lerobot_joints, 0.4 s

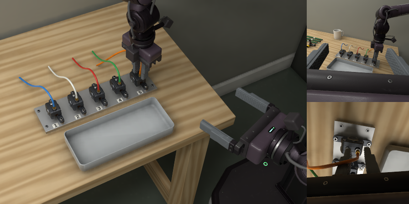R joints 46 60 -62 89 -78 -20 96, 447 -352 71, 0 0 -100, -26 97 0, 24. L joints 6 35 -12 117 -51 12 -141, 468 24 333, 31 -95 -7, -95 -31 -2, 110. Torso joints 872. Camera 922 453 1084, -35 -53 -78, -87 49 5
{"right_j1.pos": 46.0, "right_j2.pos": 60.5, "right_j3.pos": -62.0, "right_j4.pos": 89.1, "right_j5.pos": -77.6, "right_j6.pos": -19.9, "right_j7.pos": 96.2, "right_grip.pos": 21, "left_j1.pos": 6.3, "left_j2.pos": 35.1, "left_j3.pos": -11.6, "left_j4.pos": 116.7, "left_j5.pos": -50.6, "left_j6.pos": 11.6, "left_j7.pos": -140.9, "left_grip.pos": 100, "t1.pos": 872.0}

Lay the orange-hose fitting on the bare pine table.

{"right_j1.pos": 46.0, "right_j2.pos": 60.4, "right_j3.pos": -62.0, "right_j4.pos": 88.8, "right_j5.pos": -77.5, "right_j6.pos": -19.8, "right_j7.pos": 96.0, "right_grip.pos": 0, "left_j1.pos": 6.3, "left_j2.pos": 35.1, "left_j3.pos": -11.6, "left_j4.pos": 116.7, "left_j5.pos": -50.6, "left_j6.pos": 11.6, "left_j7.pos": -140.9, "left_grip.pos": 100, "t1.pos": 871.9}
